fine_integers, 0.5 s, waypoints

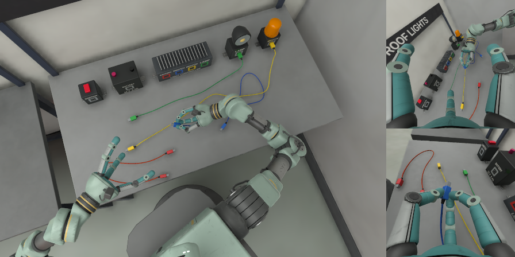R 422 -264 122, 46 75 -48, 69 -64 -33, 6, tips 0 -22 146, 5 1 146, -5 2 146. L 369 -41 361, 24 -95 -20, -97 -24 -1, 142, tips 0 82 147, 71 -41 147, -71 -41 147. Base. Camera 171 -110 1129, 19 -17 -97, -63 -78 2
42194,-26444,12170,-21396,-6983,-10133,593,0,-2245,14568,473,144,14574,-523,173,14595,36889,-4140,36147,15457,-12168,12728,14210,0,8201,14657,7110,-4104,14653,-7110,-4104,14653,0,0,0

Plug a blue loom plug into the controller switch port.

44635,-29808,11390,-20434,-1915,-9111,2191,0,66,13374,-2494,-1425,11908,2477,-1377,11944,36887,-4137,36161,15447,-12164,12740,14210,0,8202,14656,7111,-4104,14652,-7110,-4105,14652,1,-8,0
